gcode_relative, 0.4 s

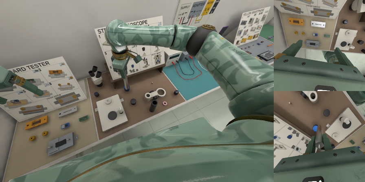R 480 -49 223, 0 -1 -100, -86 51 0, 24. L 404 346 309, 2 0 -100, 1 -100 0, 110. Base. Camera 133 -19 604, 50 -15 -85, -28 -96 0

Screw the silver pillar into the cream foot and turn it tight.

T1 G91 G1 X-18.8 Y95.7 Z-1.6 A0.0 B0.2 C16.3 S0.0
